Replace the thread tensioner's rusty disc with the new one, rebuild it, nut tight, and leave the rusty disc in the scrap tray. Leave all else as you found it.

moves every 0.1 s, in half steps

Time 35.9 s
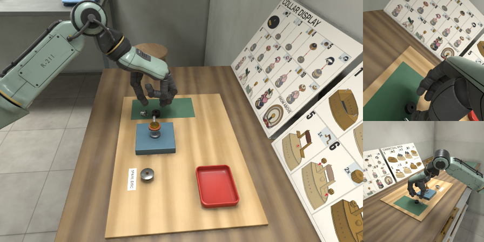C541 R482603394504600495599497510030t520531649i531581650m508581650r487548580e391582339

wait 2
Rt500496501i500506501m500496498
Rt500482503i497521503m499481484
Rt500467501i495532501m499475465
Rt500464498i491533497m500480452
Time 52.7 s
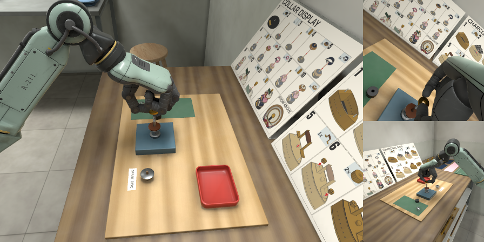C541 R485594368505600501599495509006t522537629i524573631m508553577r487551568e393589325

R510500536m500501498
R517502563
R520502584
R523506592
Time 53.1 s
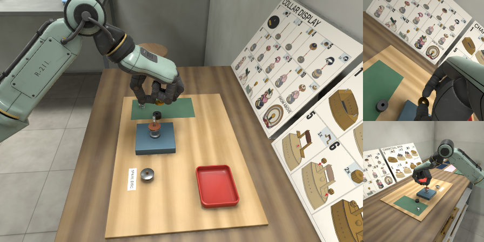C541 R489594381504600500599496509007t522537629i524573631m508554576r487551568e395582332

R523512592
R522522585
R522534576
R516548565
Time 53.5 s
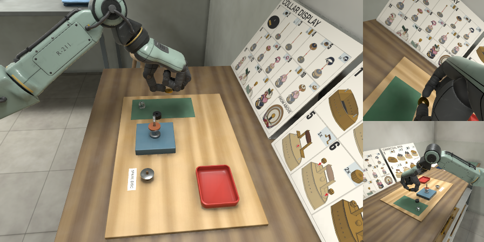C541 R494599399504600500599496509007t522537629i524573631m508554575r487551568e398571342

R512562550
R509568533
R506562516
R502548505
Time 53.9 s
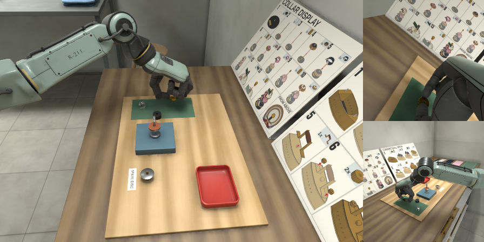C541 R496611407504600500599496509007t522537629i524573631m508554575r487551568e398567345

R500532500
R500518500
hold
hold
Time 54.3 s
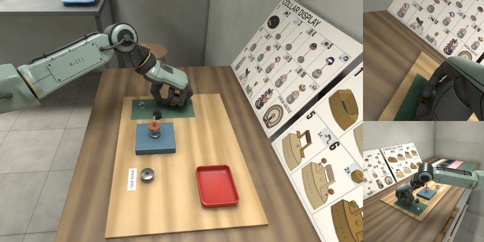C541 R496617408505600500599495509007t522537629i524573631m508554575r487551568e398568345

hold
Rt501506498i501494497
Rt500502499i500498499
Rt500499500i500501500
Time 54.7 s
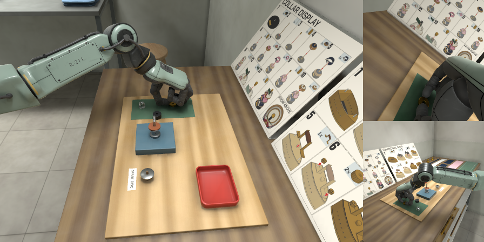C541 R496617408505600501599495509007t522537629i524573631m508554575r487551568e398568345

hold
Rt500498500i500502500
Rt500497500i499505500m500499505r500499504
Rt500494501i499507499m500499507r500498507
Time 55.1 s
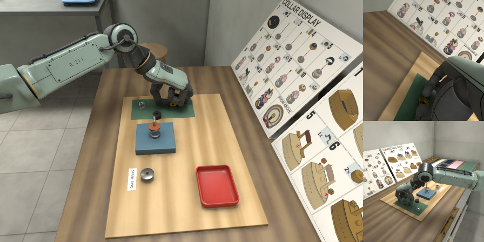C541 R496617408505600501599495509010t522535629i524575631m508554577r487551569e398568345

R500500500t500491501i499509499m500500507r500497508
Rt500494500m500500507r500499506
Rt500498499m500499506r500500504
R500496500m500499505r500500503
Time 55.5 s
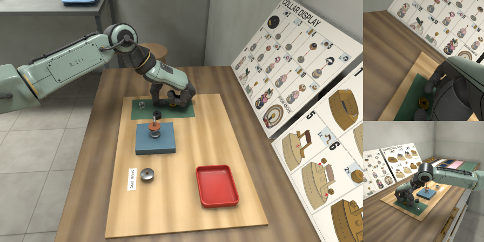C541 R496617408505600501599495509021t522528629i523584630m508553587r487549578e398568345

R500474500
R499450497
R497438488
R493436477
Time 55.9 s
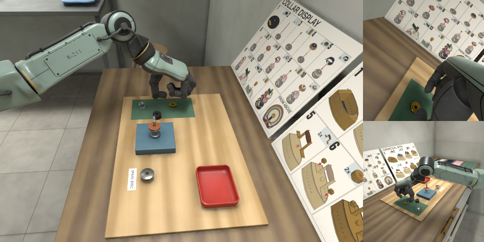C541 R496608407505600501599495509021t522528629i522584630m508552589r487548579e398568345

R489442457
R486446440
R481458423
R476472409
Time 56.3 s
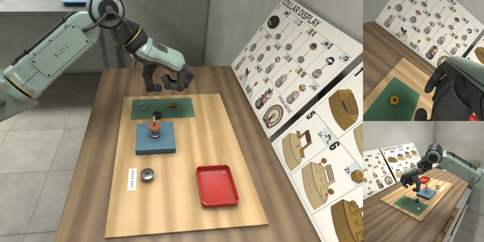C541 R493596394506600501599494509021t522528629i522584630m508552589r487548579e397576339

R472486399
R474496395
R477502408
R482504430
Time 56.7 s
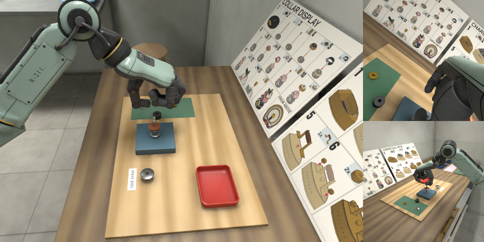C541 R487594375506600501599494509021t522528629i522584630m508552589r487548579e393587327

R489504457
R495504482
hold
hold
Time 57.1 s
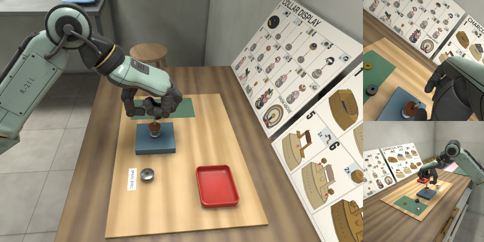C541 R485595367505600501599495509021t522528629i522584630m508552589r487548579e392590324

R500502500
R501516503
R502532505
R500540504
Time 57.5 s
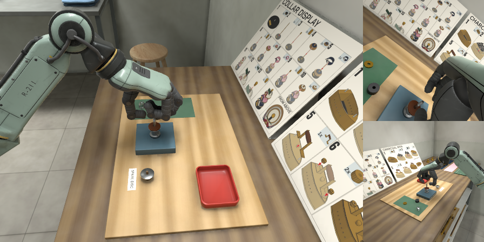C541 R485598368505600501599495509021t522528629i522584630m508552589r487548579e392591324

R499540502
R498530499
R500518500
R500510500
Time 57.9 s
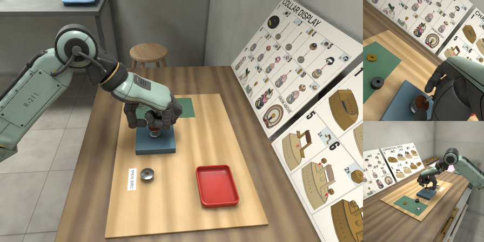C541 R485605368505600501599495509021t522528629i522584630m508552589r487548579e389593323

hold
hold
hold
Rt500503500i500497500
Rt500505500i500495500
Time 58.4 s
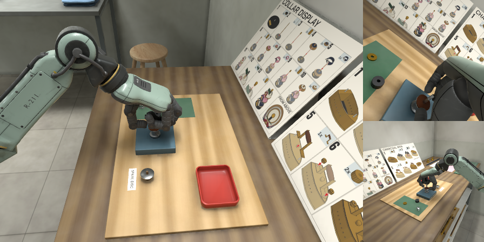C541 R485606368505600501599495509018t522530629i523583630m508552589r487548579e389594323

hold
Ri500495500
Ri500495500
Rt500501500i500495500
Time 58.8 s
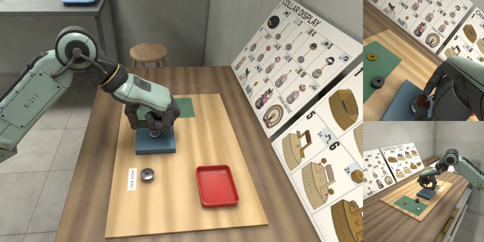C541 R485606368505600501599495509013t522533629i523577631m508552589r487548579e389594323

Rt500499500i500499500
Rt501502498i501497498m500500499r500500499
Rt501505498i501495497m500500496r500500496
Rt501506498i501493497
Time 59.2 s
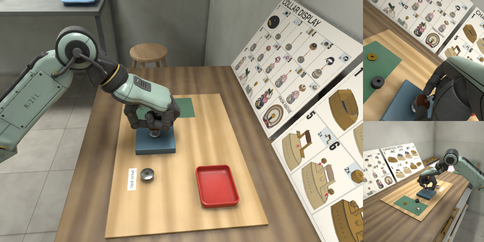C541 R485606368505600501599495509012t522533629i523577631m508552586r487548577e389594323

R500496500t500507498i501491497m500500496r500500496
R500488500m500500496r500500497
R500476500t500507497m500500496r500500497
R500462500m500500496r500501497
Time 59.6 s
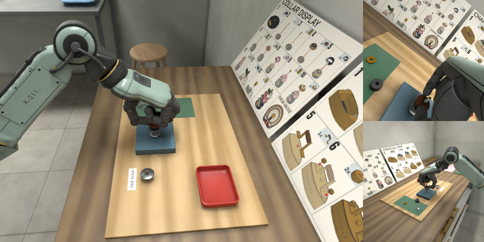C541 R485602368505600501599495509012t522533629i523577631m508552581r487548573e390593323

R500456500
R500456500m500500496r500501497
R500468500
R500484500m500501497r500501497
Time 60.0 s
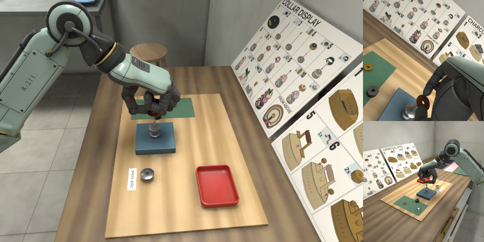C541 R485594368505600501599495509012t522533629i523577631m508552577r487550570e393589325

hold
hold
R517500482500510500500m500501500r500502499
R535500463500522500500
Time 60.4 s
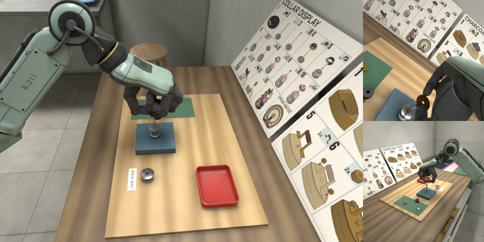C541 R488594365505600500600495504013t522533629i523577631m508554576r487552567e394588325

R547500451500528500500
R551500447500532500500
R554498446500534500500
R554500446498534499500
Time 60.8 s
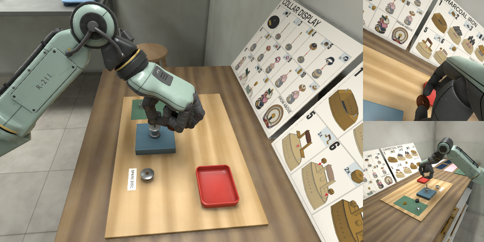C541 R499594354504600499598496480013t522533629i523577631m508554576r487552567e400583323

R554500446498534499500
R554502446499534497500
R554506446499534497500
R554510446500534500500
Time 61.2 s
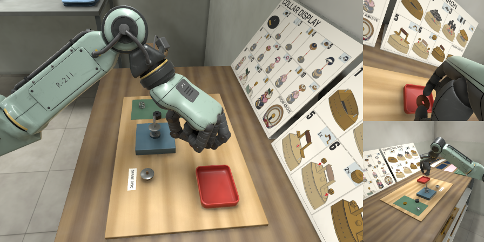C541 R510595343504600498591495458013t522533629i523577631m508554576r487552567e407576322

R550520448500534500500
R547532451499532497500
R537544464499530497500
R528550473499530497500
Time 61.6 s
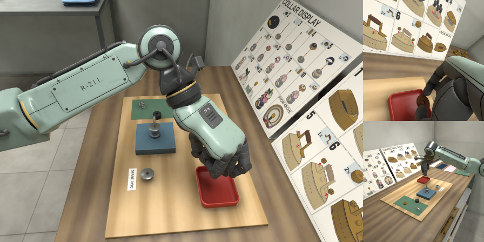C541 R521603332503600497575496434013t522533629i523577631m508554576r487552567e414566320

R519552482498526499500
R510550492500522500500
R503534499501514498500
R499514502499506497500
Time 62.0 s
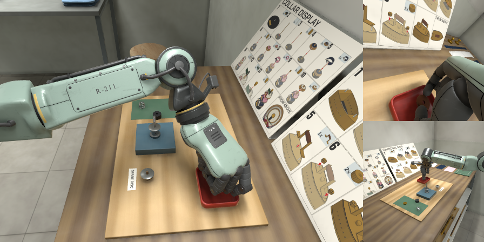C541 R523611330503600497566495425013t522533629i523577631m508554576r487552567e417558321

hold
R500498500500500500500
hold
hold
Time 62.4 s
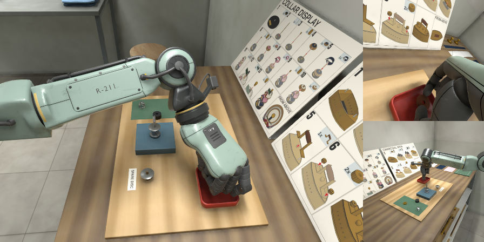C541 R523612330503600496565495424013t522533629i523577631m508554576r487552567e417558322

R500506500
R498518499
R499522497
R501520498
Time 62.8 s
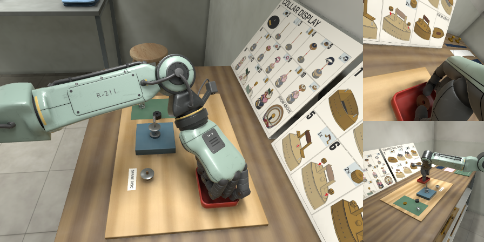C541 R523615330503600496565495424013t522533629i523577631m508554576r487552567e417558321

R500512500
hold
hold
hold
Rt500503498i501496498
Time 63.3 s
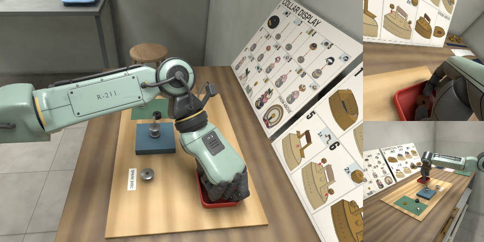C541 R523616330503600496565495424013t522533629i523577631m508554576r487552567e417558321

Rt500499500i500500501
Ri500501500
hold
Rt500497500i499504499m500499504r500498504
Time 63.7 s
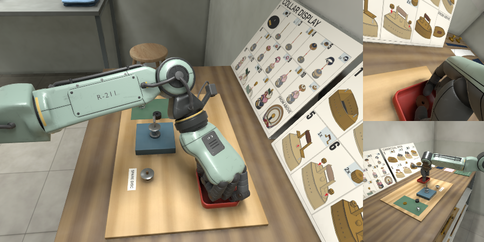C541 R523616330503600496565495424014t522532629i523578631m508554576r487552567e417558321

Rt500498499m500500507r500497507
Rt500499500m500499507r500498506
Ri500503500
R500486500500498500500i500503500r500500501
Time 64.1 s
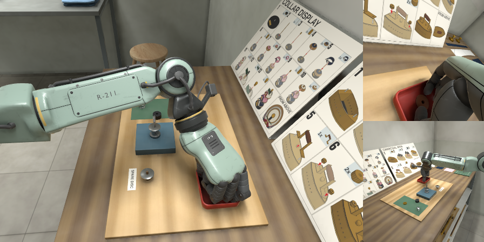C541 R523616330503600496565495425015t522532629i523580630m508553584r487549574e417558321

R500464500500496500500t500498500i499504500
R493458501500490500500t500499500i500501500m500500502r500500502
R483466503500482500500t500501500i500499500m500500503r500499504
R477472502500476500500t500501500m500500504r500499504
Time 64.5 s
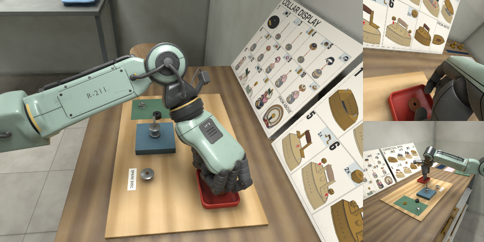C541 R520608330504600496573495432017t522531629i523582630m508553586r487549577e414565320

R469478505500474500500m500500503
R460488506500472500500m500500502r500500502
R452496509499470502500
R447498509499468502500m500500501
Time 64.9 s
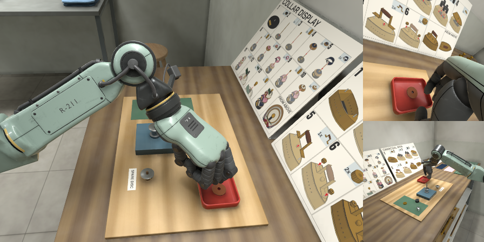C541 R511605332505600497586494449016t522532629i523581630m508553589r487548580e406579317

R445500510501466503500
R442502511502464501500
R442502511500464500500
R442502511499466502500
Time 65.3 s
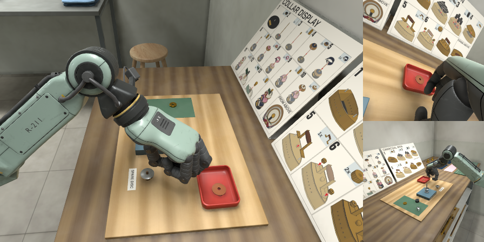C541 R498605334506600498596494474016t522532629i523581630m508553590r487548580e396592313

R445502510501466503500
R445502510501464503500
R447506510501464503500
R456514508501468503500
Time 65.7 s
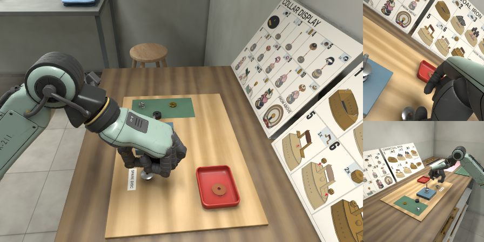C541 R488606336506600500600494498016t522532629i523581630m508553590r487548580e388600309

R471520506502476501500
R488514503500488500500
R497506501499496502500
hold
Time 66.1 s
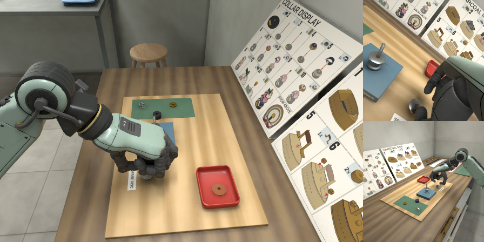C541 R484608337505600500599495510016t522532629i523581630m508553590r487548580e384602307

hold
R499516502t500497500i500502500
R497530505t500496500i499504500
R498530504
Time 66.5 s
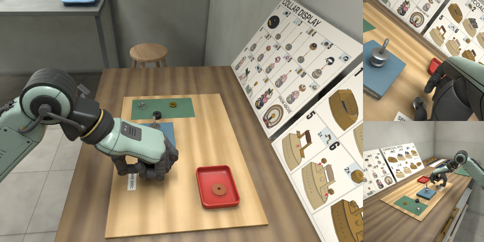C541 R483612338505600500599495510020t522529629i523583630m508553590r487548580e383603306

R499522502i500502500
R500512500
hold
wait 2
Rt500504500i500496500
